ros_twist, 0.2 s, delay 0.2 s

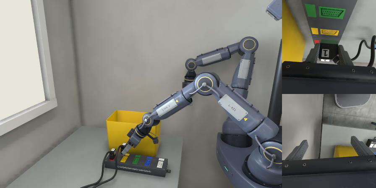R 289 -339 276, 0 0 -100, 0 100 0, 110. L 652 -53 101, 58 -12 -81, 21 98 0, 46. Camera 528 878 673, 5 -96 -28, -100 -5 -1

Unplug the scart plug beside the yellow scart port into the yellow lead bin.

right_twist: {linear: {x: 0.000, y: -0.001, z: 0.000}, angular: {x: 0.00, y: 0.00, z: 0.00}}
right_gripper: {position: 0.110}
left_twist: {linear: {x: 0.014, y: 0.039, z: 0.236}, angular: {x: -0.45, y: -0.15, z: 0.00}}
left_gripper: {position: 0.036}
